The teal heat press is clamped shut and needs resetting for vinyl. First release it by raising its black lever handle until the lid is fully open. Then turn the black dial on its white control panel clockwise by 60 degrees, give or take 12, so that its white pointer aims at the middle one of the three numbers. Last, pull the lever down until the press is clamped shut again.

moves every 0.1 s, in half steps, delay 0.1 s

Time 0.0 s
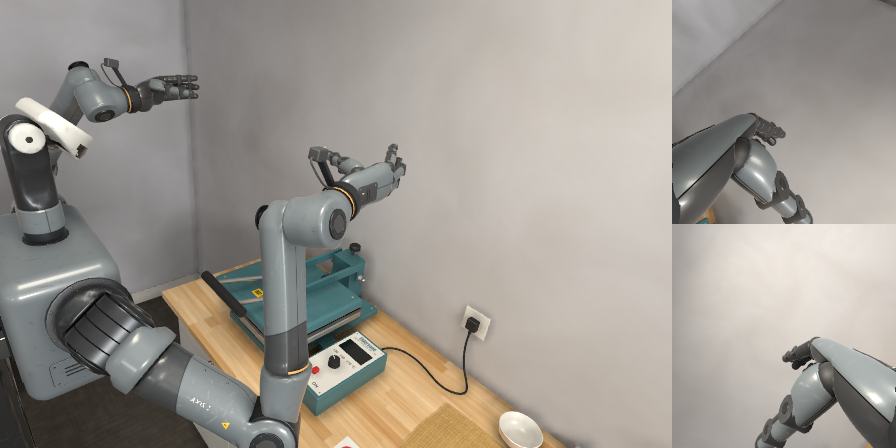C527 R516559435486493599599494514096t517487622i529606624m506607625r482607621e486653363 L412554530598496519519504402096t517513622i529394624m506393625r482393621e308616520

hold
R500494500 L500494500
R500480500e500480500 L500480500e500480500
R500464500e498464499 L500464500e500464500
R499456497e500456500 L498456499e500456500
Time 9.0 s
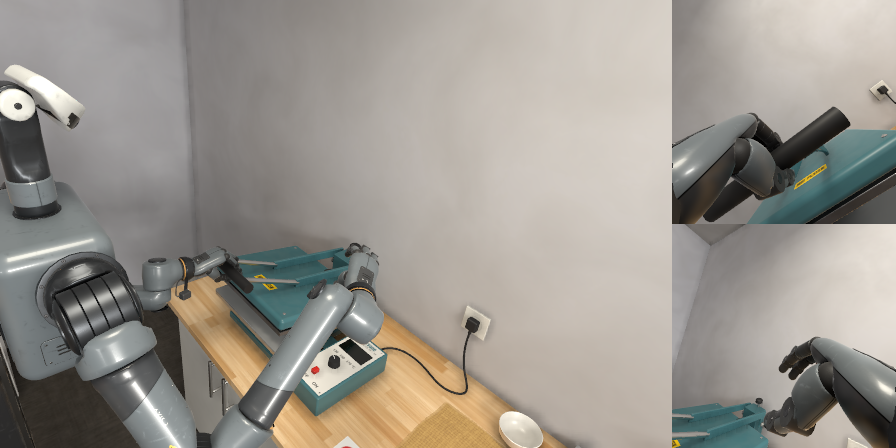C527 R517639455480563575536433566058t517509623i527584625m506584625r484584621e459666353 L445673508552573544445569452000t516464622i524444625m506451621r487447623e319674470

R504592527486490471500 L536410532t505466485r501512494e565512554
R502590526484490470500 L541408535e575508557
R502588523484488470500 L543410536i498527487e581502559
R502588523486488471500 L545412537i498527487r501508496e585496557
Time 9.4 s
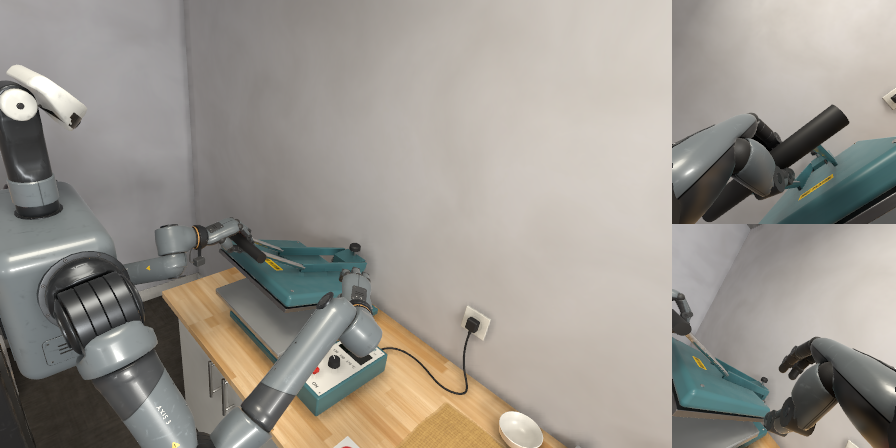C527 R517660460490575566514436575058t517509623i527584625m506584625r484584621e458667355 L453653515551574544444567452000t516464622i524445625m506453620r487450621e335676482

R502588526486490471500 L545414540e587490556
R500586524486490471500 L549416542e589480555
R499584523486490471500 L550418543e588472552
R499582523486490471500 L552420545t506468486m500501500r500505498e585466550
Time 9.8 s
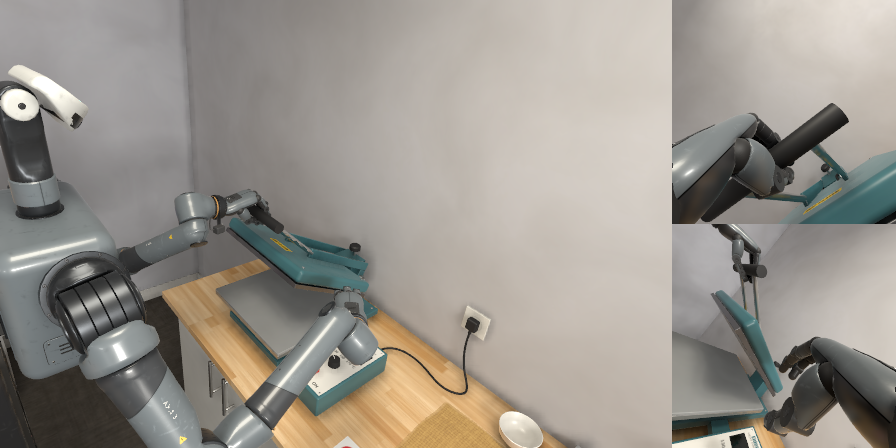C527 R518679465502582557494443582058t517509623i527584625m506584625r484584621e459668358 L464635525551574544443567452000t516463622i524447625m506454620r487452620e355671494

R500582524487490469500 L554422546501500498500e582460546
R500578524487490469500 L557424548e577452542
R498578525486490471500 L557428548
R498576525486490471500 L559432549
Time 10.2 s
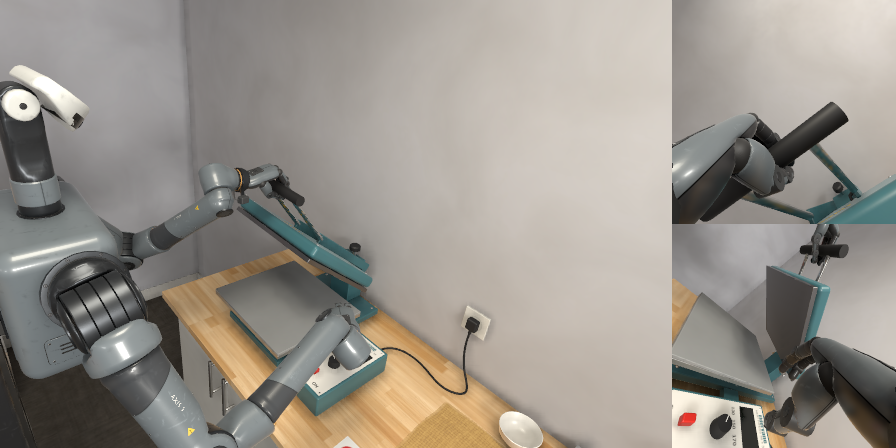C527 R519698471517586549476455586058t517509623i527584625m506584625r484584621e459669362 L477620536550575543443566451000t516462621i524448624m506453621r487453620e372661504

R498574525487490469500 L559434549
R499570526487490469500 L555440547
R499566526486490471500 L550446543
R497558522486490474500 L543454536t505471487i498524487m500502498
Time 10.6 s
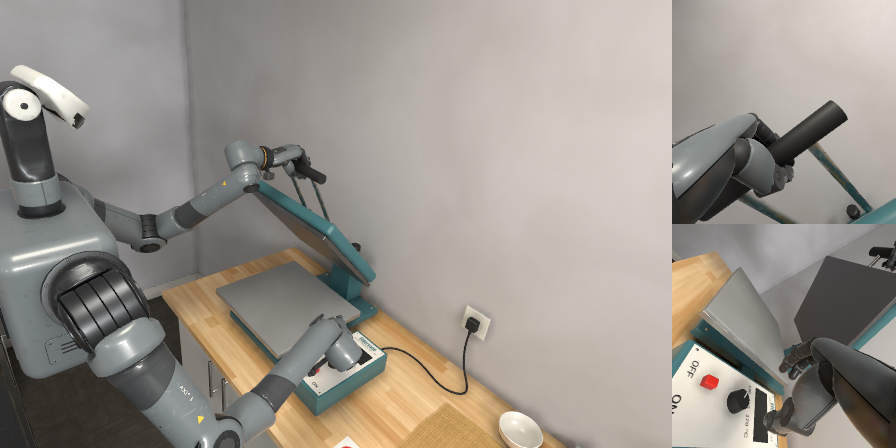C527 R520714477532585542460472587058t517509623i527584625m506584625r484584621e461669369 L491609548550575543443566451000t517461621i524449624m506453621r488454619e385649509

R497548519490492476500 L534460528
R496538517492494480500 L525468520i498525486
R497530512494494484500 L517472514
R497520508496496488500 L508476506
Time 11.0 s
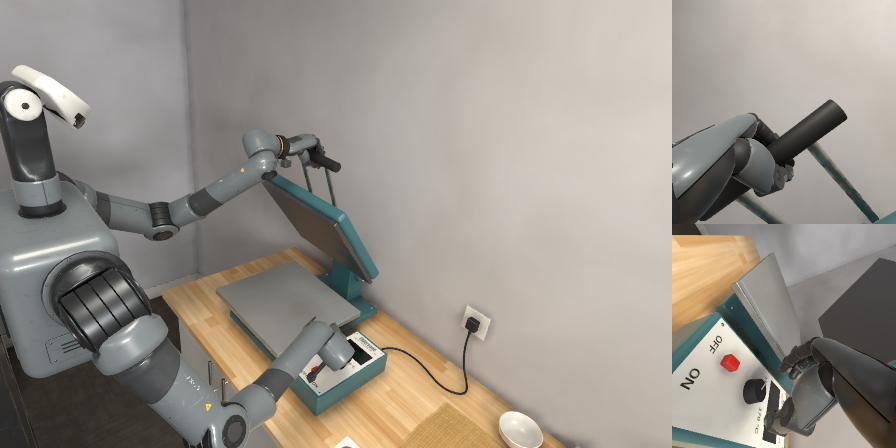C527 R520724482542582538452485586058t517509623i527584625m506584625r484584621e461669374 L499604555550575543443566451000t517460621i524450623m506452620r488455619e392641510

R495514504497498491500 L503480502
L502480501
L502482501501500498500t506467483i499517491m500502499
hold
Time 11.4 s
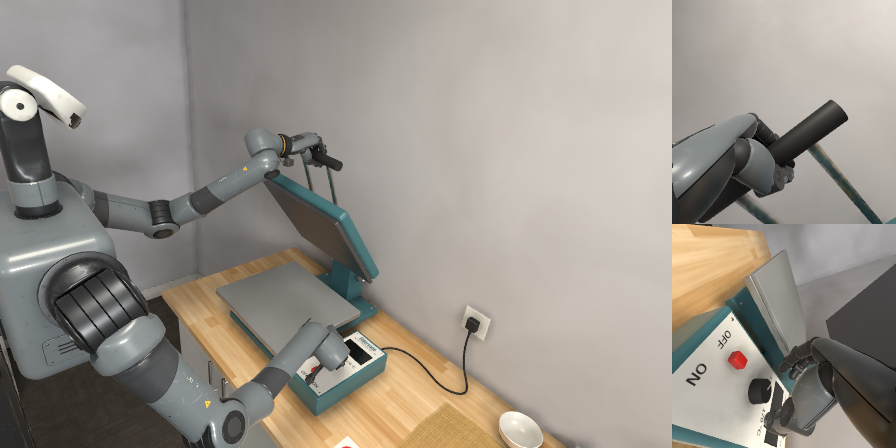C527 R520726482545581538450488586058t517509623i527584625m506584625r484584621e461669376 L499604555550575544444567451000t516462622i524452623m506453620r488456618e392641510

L500482500
R500502500
hold
R498510499t500506500i500495500m500495500r500495500
R496528495
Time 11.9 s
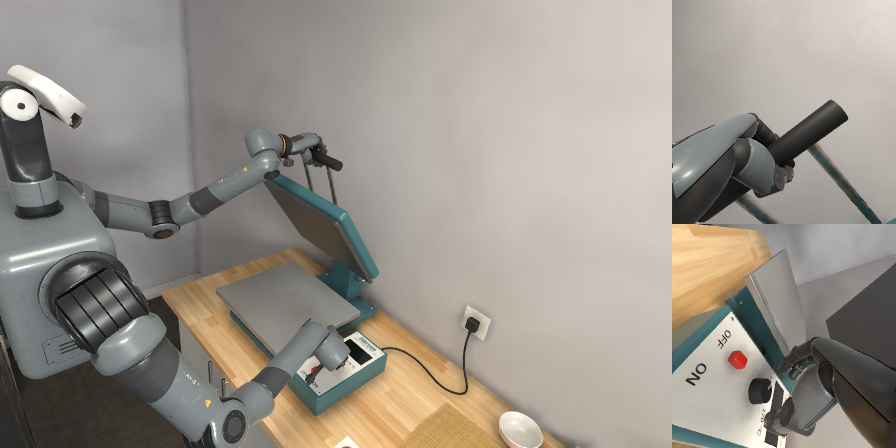C527 R520727482545581537450488586056t517510624i527583625m506583625r484583621e461669376 L499604555551574544444567451000t516461621i524452623m506453620r488456618e392641510

R496536495m500495500r500495500
R503532499t500504500i500495500m500495500r500495500
R506520502t500504500i500495500m500495500r500495500
Ri500495500m500495500r500495500
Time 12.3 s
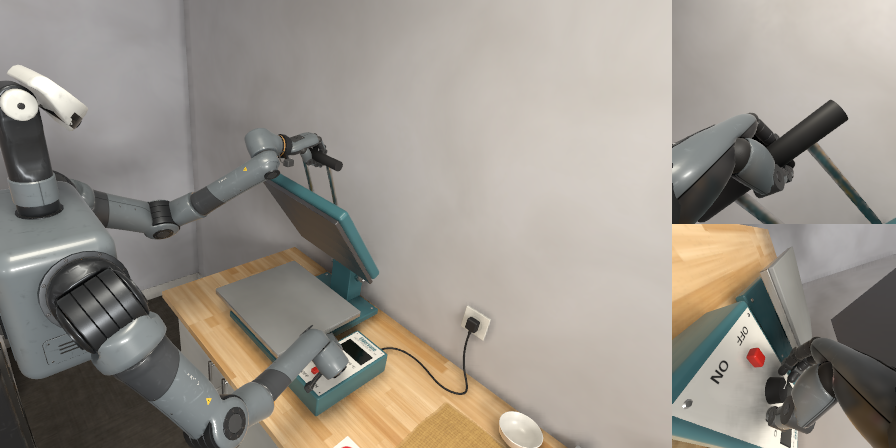C527 R520733482545581538450488586043t517516624i526576625m506577625r485577621e461669378 L499604555551574544444567451000t516461621i524452623m506453620r488456618e392641510

Rt500504500i499495500m500495500r500495500
Rt500504500i499494500m500495500r500495500
Rt500504500i499494500m500495500r500495500
Rt500504500i500499500m500495500r500495500
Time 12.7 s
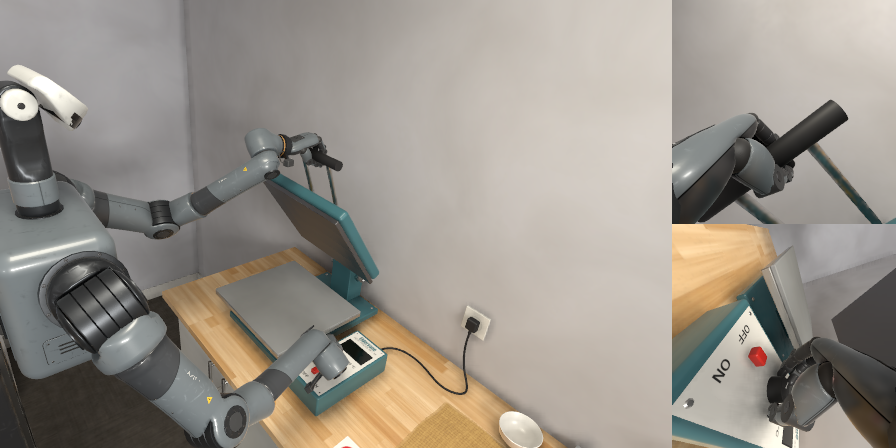C527 R520733482545581538450488586034t517521624i526572625m506571625r485571621e461669378 L499604555551574544444567451000t516461621i524452623m506453620r488456618e392641510

Rt500504500m500499500r500495500
Rt500504500r500495500
Rt499500500i500497500m500499500r500496500
Rt500506499i499493499m500495499
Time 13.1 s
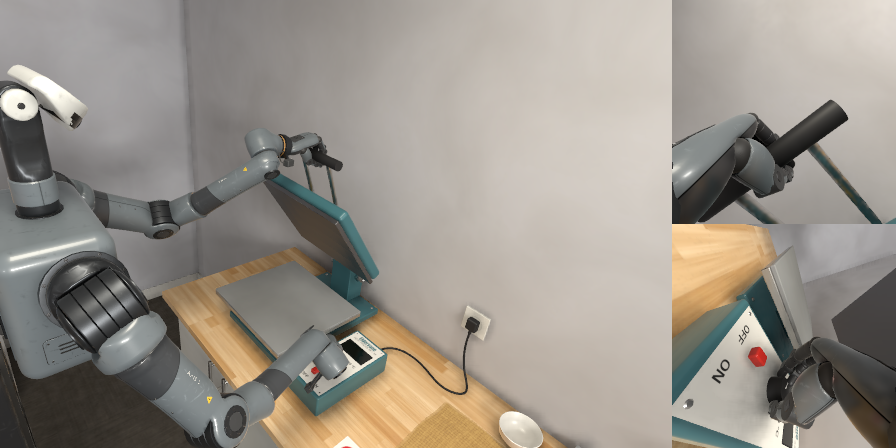C527 R520733482545581538450488586032t517524624i526573625m506571625r486565621e461669378 L499604555551574544444567451000t516461621i524452623m506453620r488456618e392641510

Rt501513497i499489498m500493498
R501502498t502519495i499486496m500492497
hold
Rt502518495i499486497m500492498r500498500
hold
Ri499486497
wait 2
R501500498e509494497
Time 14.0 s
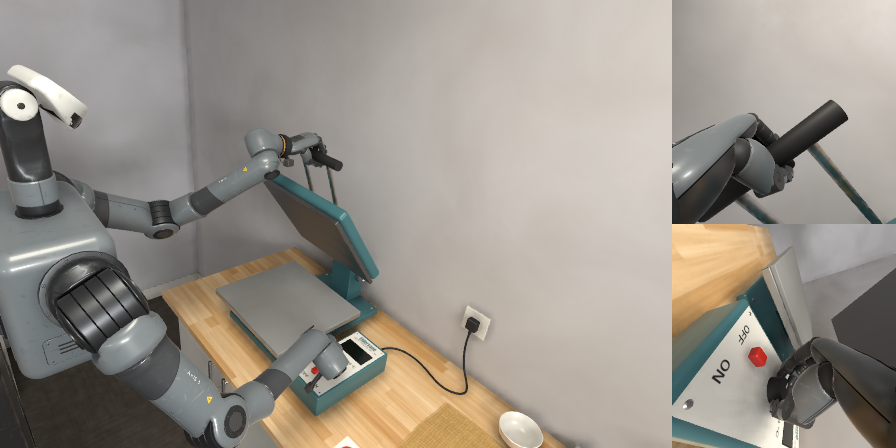C527 R520734482545581538450488586028t516525623i526571625m506569625r486562621e461669378 L499604555551574544444567451000t516461621i524452623m506453620r488456618e392641510

R503500499e528482487
Re540472484
Re544466484
Re545462487
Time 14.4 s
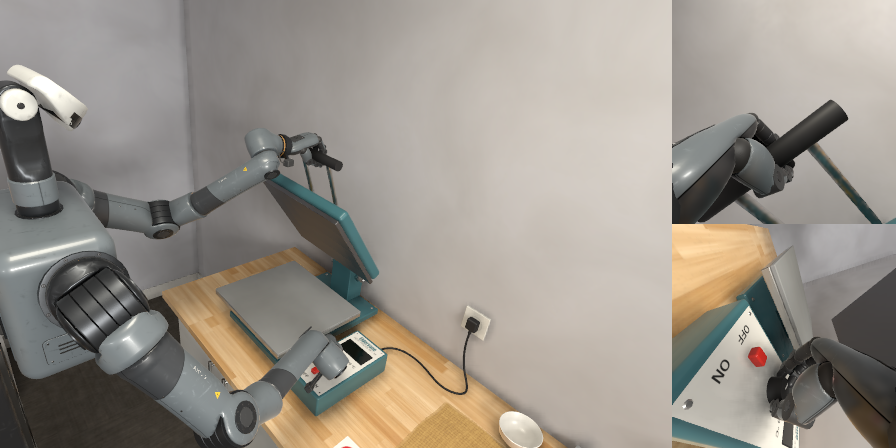C527 R519734482545581538450488586028t516525623i526571625m506569625r486562621e468664375 L499604555551574544444567451000t516461621i524452623m506453620r488456618e392641510

Re544462491
R504498498e541460496
Re539458500
Re538456504
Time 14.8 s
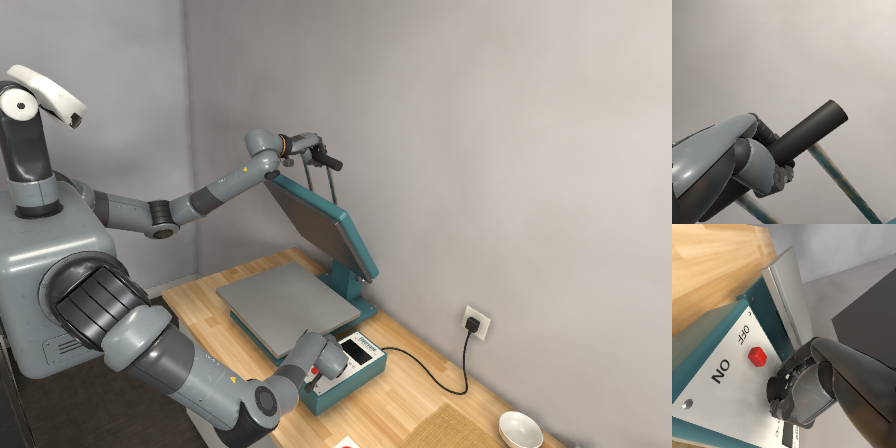C527 R519734482545581538450488586028t516525623i526571625m506569625r486562621e477655374 L499604555551574544444567451000t516461621i524452623m506453620r488456618e392641510

R506498499e536456507
R509500497498506499500e521474505
R506500499498512499500t503518495m500492497e498504496
R499500502500516500500
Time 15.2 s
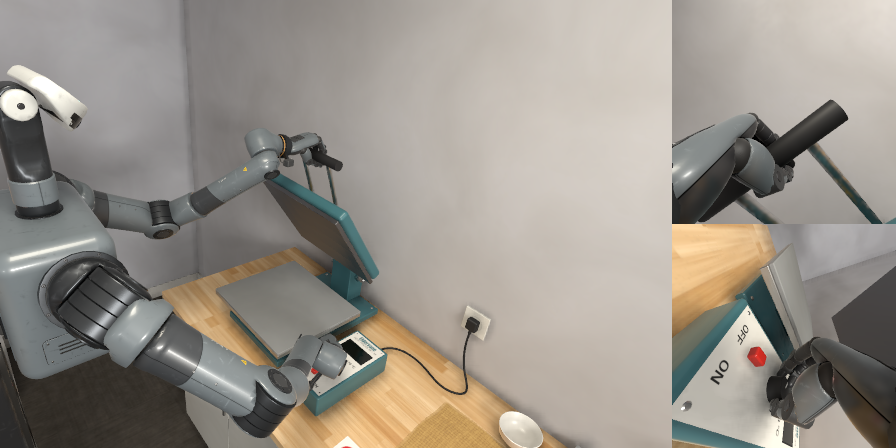C527 R519734482546581535454489588028t517526623i526571625m506569625r486562621e481651374 L499604555551574544444567451000t516461621i524452623m506453620r488456618e392641510

R498500503501522498500
R499500502501530498500
R499502502501536498500
R499502502501538498500
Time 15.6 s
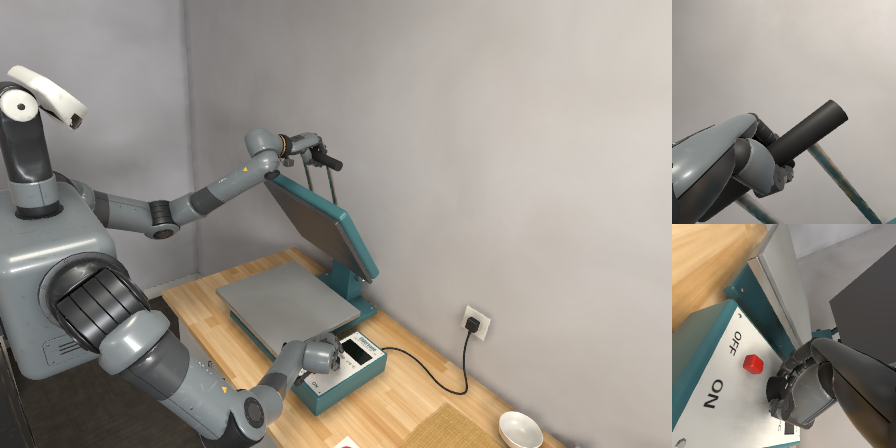C527 R519733483553581525473488596028t517525623i526570625m506568625r486562621e464667374 L499604555551574544444567451000t516461621i524452623m506453620r488456618e392641510

R500502500500538500500
R498504499500538500500
R498504499500538500500e425524546 L502480501
R499504497498538499500e444512544
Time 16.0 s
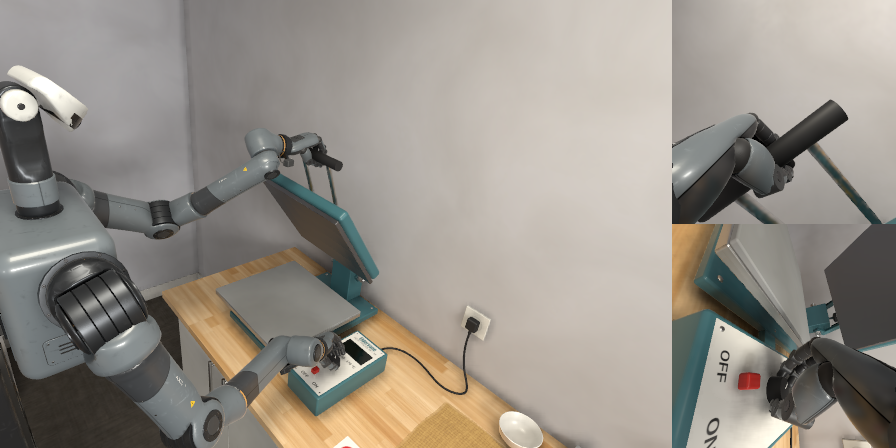C527 R519733483557581509501488599028t517525623i526571625m506569625r486562621e446676383 L499604555551574544444567451000t516461621i524452623m506453620r488456618e392641510

R499504497498538499500e453508541
R499504497498538499500e465504537
R498506499500538500500e480498533
R498506499500538500500e495494525
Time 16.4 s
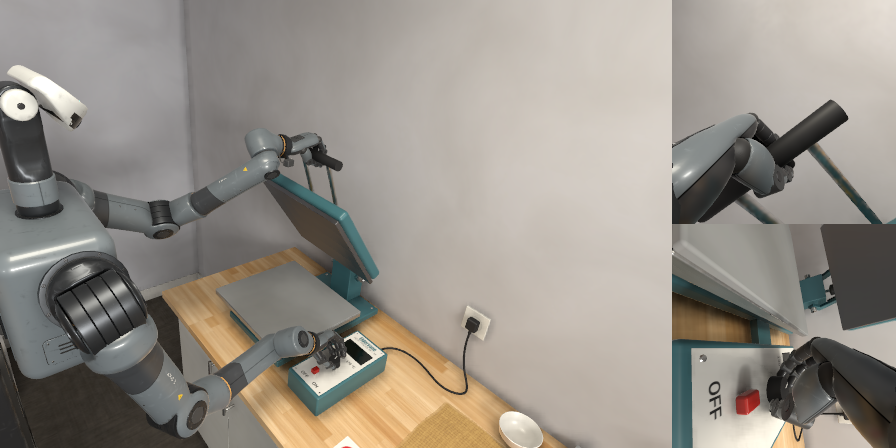C527 R519733483558581493529488595028t517526623i526571625m506569625r486562621e439677392 L499604555551574544444567451000t516461621i524452623m506453620r488456618e392641510

R499504497500534500500e505492521
R499504497500532500500e511492519
R501504496498524499500
hold
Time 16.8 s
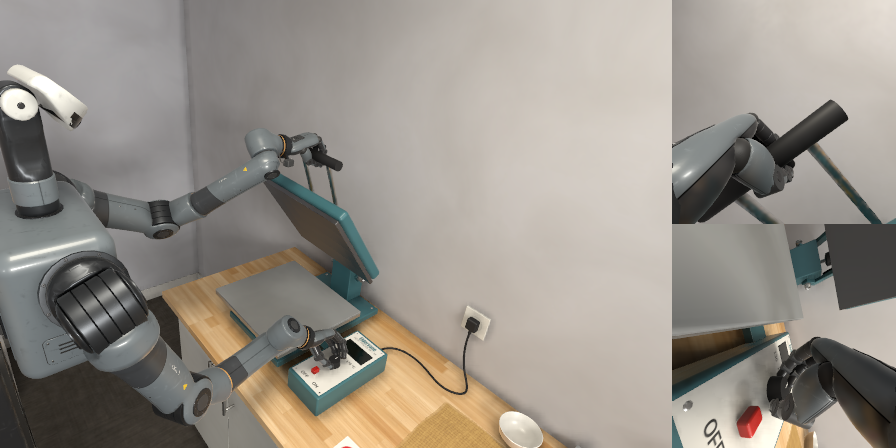C527 R519733483555581480549488586028t517526623i526571625m506569625r486562621e440675396 L499604555551574544444567451000t516461621i524452623m506453620r488456618e392641510

hold
hold
Rt502513497i499488497m500494498e509500494
R502502494t501504499i500496499m500498499
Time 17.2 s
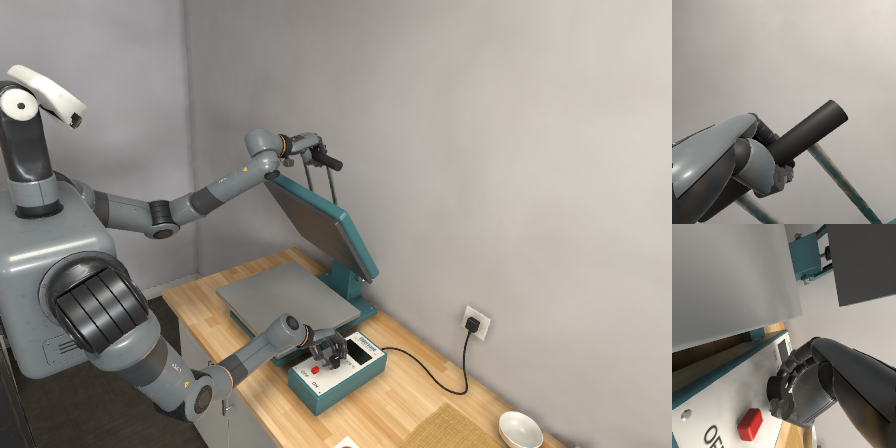C527 R519733483555581479550488586028t517526623i526571625m506569625r486562621e441675396 L499604555551574544444567451000t516461621i524452623m506453620r488456618e392641510

R502500494t500499500i500501500m500501500r500501500e511498491
R501496496t500498500i500501500m500501500r500502500e512498489 L498482499
R499486497t500497500i500501500m500501500r500503500e509500490 L493486493
R497474498t500497500i500501500m500502500r500503500e507502486 L482492483
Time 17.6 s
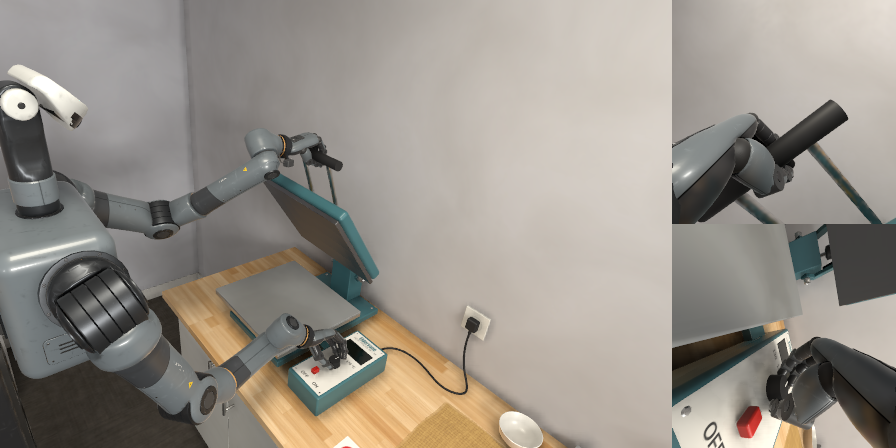C527 R520732482555581479550488586032t517525623i526575625m506571625r486564621e443675394 L499604555551574544444567451000t516460621i524451623m506453620r488456619e392642510

R488460497500494500500t500494500i500504500m500505500r499507500e511504473 L461504464
R480448491500486500500t499489501i501508500m500510500r499514500e519504457 L439520444t505471485i498521489e456544497
R474438478502482501500t499484500i501512499m500514499r498520500e522504442 L420534429
R474432463502480501500t500482500i501515499m500517499r498517501e506506437 L415542426
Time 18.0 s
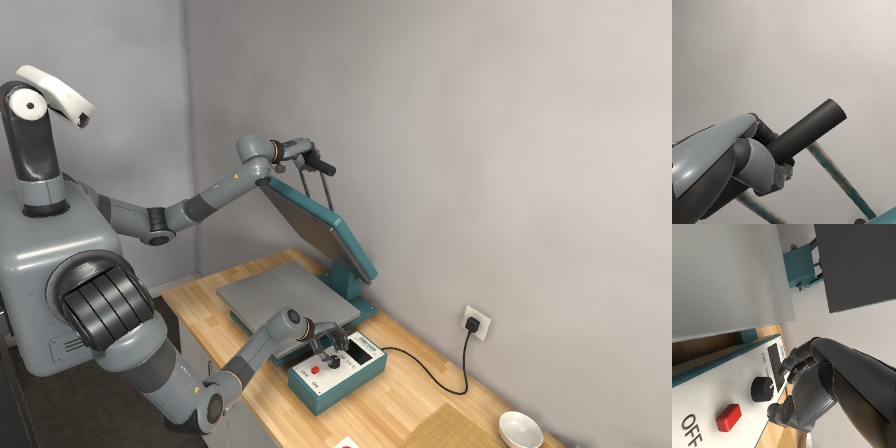C527 R517723481556581484542489590050t517514624i527582625m506581625r485577621e447675385 L490610547551574543444567451000t516458621i524450623m506452621r488455619e384650509

R480436451500480500500t500481500i502516500m500518500r498520500e497506433 L417546427
R487440443501482498500t500483500i502516500m500518500r498520499 L419548431
R492446437501484498500t500484498i501512499m500515500r498519499 L420552432
R493450432500486500500i501508498 L422556433
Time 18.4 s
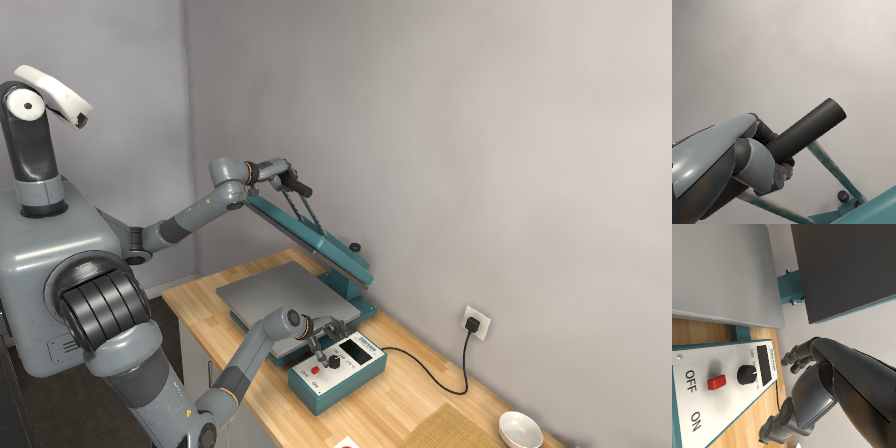C527 R516711471558581492529488595094t517492623i529602625m506602625r482602621e447676369 L476623535551574544444567451000t516458621i524450623m506452621r488455619e369664502

R493454428500486500500 L424560434
R497458426501488498500 L427564436503502499500
R498462424501490498500 L430568439
R498464424500490500500 L432572440e405526448
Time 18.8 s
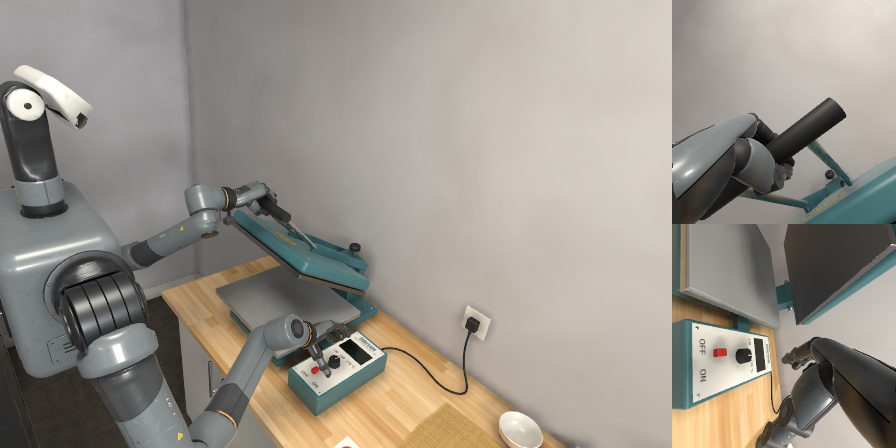C527 R516703456559581498519488597096t517487622i529602625m506606624r482607621e449671352 L464639524551574544444568452000t516458621i524450623m506452621r488455619e351673491

R498468424500490500500 L434576444e403518447
R500470425500490500500 L438578446e405512441
R500472432500492500500 L441582448e409504439
R499476444500494500500 L444586450e412496438
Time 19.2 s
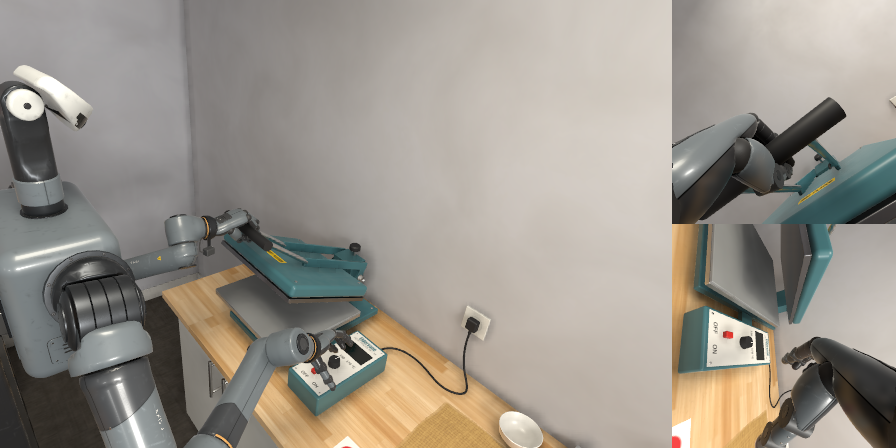C527 R517697441558581503512488599096t517487622i529602625m506607624r482607621e450662335 L454657516551574544444568452000t516458621i524450623m506451621r488455619e332676480

R499482456500496500500 L448590453t505471485i498520491r500501500e420492439
R496488466501496498500 L450590457e430488443
R496492481 L456584461e440486450
R494494491 L461578464e453486459
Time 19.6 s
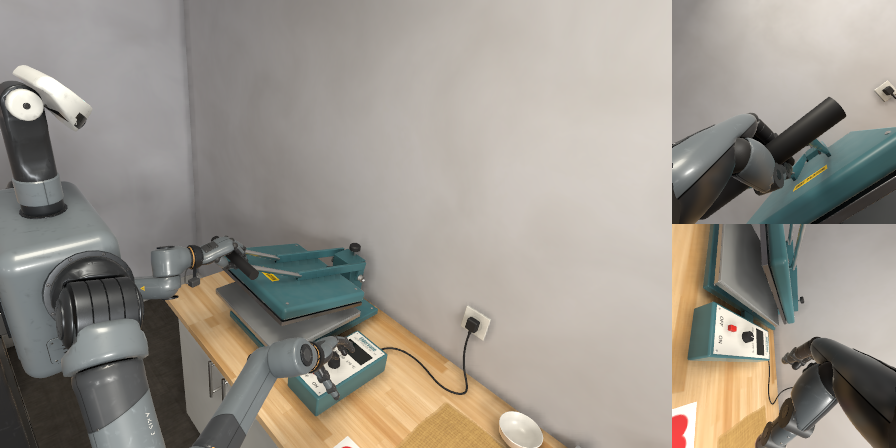C527 R518696435558581505509488599096t517487622i529603625m506607624r482607621e449657329 L446676510551573545444568452000t516457621i524448625m506451621r488455619e319674469

L465568469e464488468
L469560472e471490475
L473546475e477490484
L475538476
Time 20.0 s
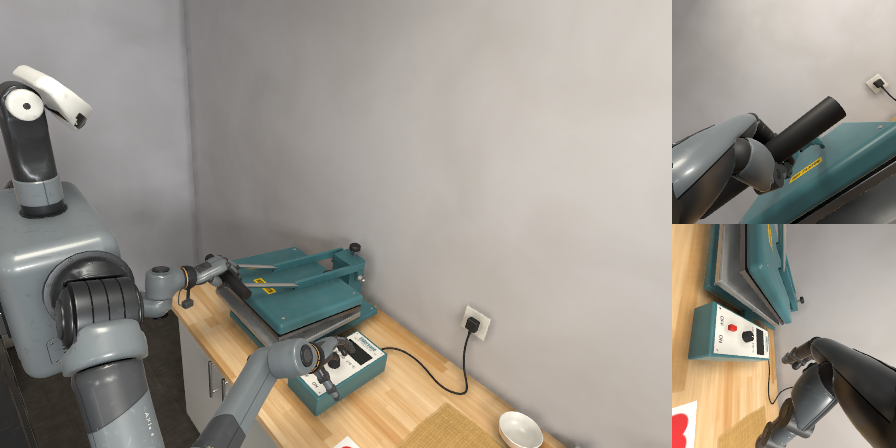C527 R518696435558581504509488599096t517487622i529603625m506607624r482607621e449657329 L443689507551574544444568452000t516457621i524448625m506451621r488455619e315673464

L478524478
L481514482
L482506483
L482502483
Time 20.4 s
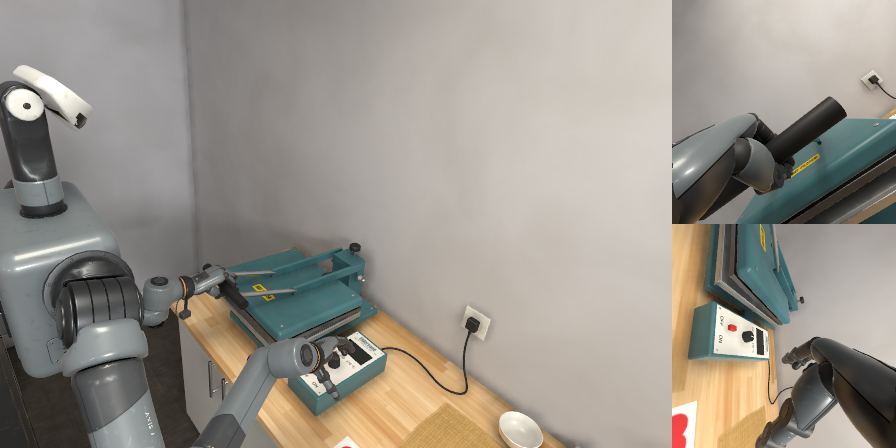C527 R518695435558581504509488599096t517487622i529603625m506607624r482607621e449657329 L442695506551573545445568452000t516458621i524449624m506451621r488456619e314673464

L482500483
L484498484500502500500
L484496484
L484494484
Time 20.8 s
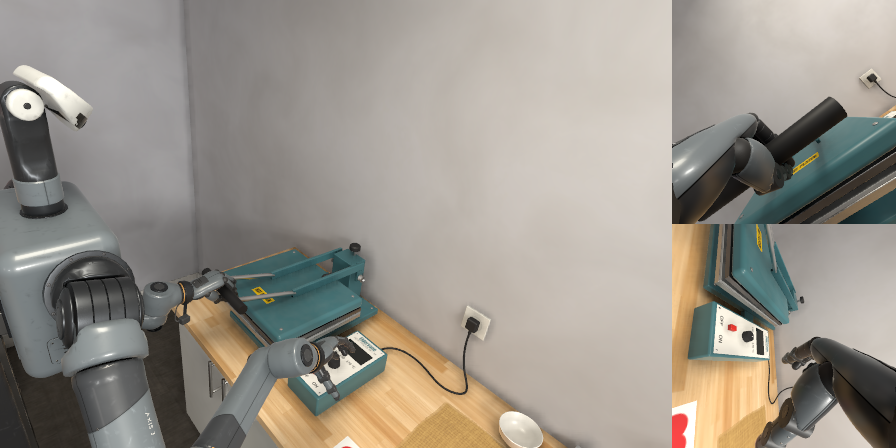C527 R518695435558581504509488599096t517487622i529603624m506607624r482607621e449657329 L442698506552573545445569453000t516458621i524450624m506452621r488456619e314672464

L484494484
L484492484
L484488484
L484492484
